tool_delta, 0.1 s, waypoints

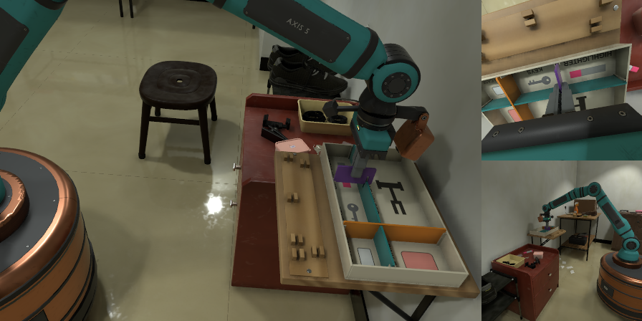R 286 515 626, 0 100 0, 3 0 100, 3. Base. Camera 1209, 5 63 78, 100 -8 0

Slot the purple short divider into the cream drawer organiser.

R499500511500500499497 B500499500
